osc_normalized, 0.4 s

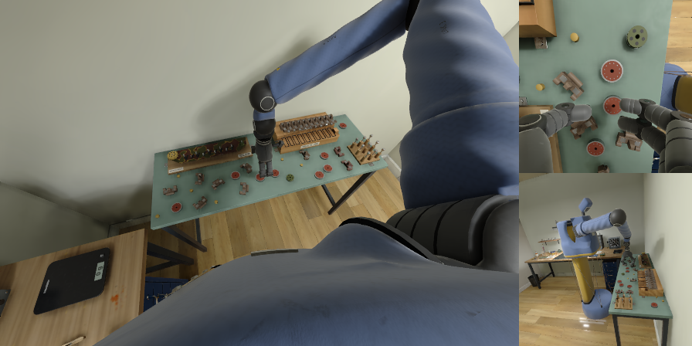R 565 -165 862, 1 0 -100, -100 7 -1, 40, tips 0 -32 159, 15 30 160, -15 30 160. Base. Head -16 57. Camera 124 -25 1533, 52 -15 -84, -27 -96 0

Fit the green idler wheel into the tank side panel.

[-0.254, -0.506, -0.108, -0.005, -0.001, 0.084, 0.48, 0.000, 0.000, 0.000, 0.000, 0.000, 0.000, 0.000, 0.000, 0.000, 0.000, 0.000, 0.000, 0.000, 0.000]
